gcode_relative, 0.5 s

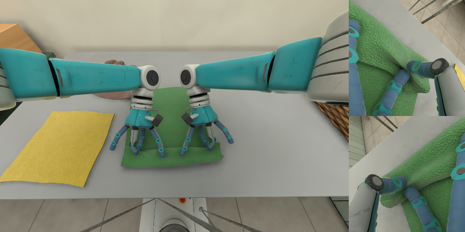R 293 -104 31, -75 -21 -63, 62 14 -77, 1, tips 0 -9 121, 83 0 119, 0 5 117, -75 0 122. L 280 110 31, -77 12 -63, -63 6 77, 1, tips 0 9 121, 76 0 122, 0 -5 118, -75 0 122. Base. Head 0 54. Camera 149 -1 395, 58 0 -81, 0 -100 0

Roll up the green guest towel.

T1 G91 G1 X-8.6 Y-0.9 Z-4.6 A-0.3 B1.2 C-0.6 S0.0
T1 M100 (thumb) 0.0 0.9 -0.3
T2 G91 G1 X-7.5 Y0.1 Z-4.7 A0.2 B1.0 C0.6 S0.0
